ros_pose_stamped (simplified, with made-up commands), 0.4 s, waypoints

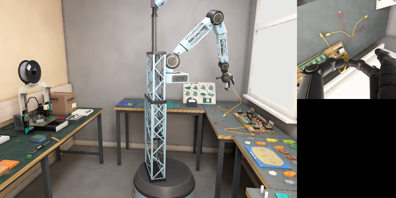R 704 97 296, 43 24 -87, 59 65 48, 6, tips 0 -17 159, 30 92 177, 0 12 161, -30 93 178. Base. Camera -506 -1774 635, 19 96 -21, 98 -19 0
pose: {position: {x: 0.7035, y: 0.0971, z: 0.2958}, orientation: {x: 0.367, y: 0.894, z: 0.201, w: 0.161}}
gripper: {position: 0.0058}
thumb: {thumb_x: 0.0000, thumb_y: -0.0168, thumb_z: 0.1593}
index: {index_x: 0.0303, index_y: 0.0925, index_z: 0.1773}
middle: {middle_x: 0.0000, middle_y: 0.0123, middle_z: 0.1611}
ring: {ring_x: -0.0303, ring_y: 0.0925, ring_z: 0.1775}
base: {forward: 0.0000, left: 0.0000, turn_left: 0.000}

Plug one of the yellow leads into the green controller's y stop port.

pose: {position: {x: 0.7295, y: 0.0251, z: 0.2282}, orientation: {x: 0.267, y: 0.920, z: 0.102, w: 0.268}}
gripper: {position: 0.0000}
thumb: {thumb_x: 0.0000, thumb_y: 0.0023, thumb_z: 0.1465}
index: {index_x: 0.0303, index_y: 0.0939, index_z: 0.1762}
middle: {middle_x: 0.0000, middle_y: -0.0157, middle_z: 0.1400}
ring: {ring_x: -0.0303, ring_y: 0.0946, ring_z: 0.1761}
